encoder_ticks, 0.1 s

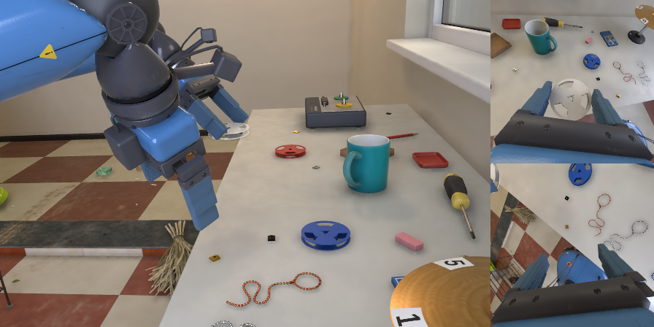R joints -25 4 100 20 -88 171, 441 37 158, 9 42 -90, 61 -74 -29, 94. L joints 36 -3 98 41 -75 114, 496 341 154, 64 -32 -70, -45 -89 0, 75. Torso joints 753. Base. Camera 519 -434 355, 0 94 -34, 100 -2 -7
1761,2093,3187,2278,1042,3995,94,2460,2018,3168,2519,1191,3340,75,753,0,0,2048

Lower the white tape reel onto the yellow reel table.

1757,2097,3182,2275,1043,3998,94,2463,2023,3160,2522,1190,3337,71,753,9,21,2048
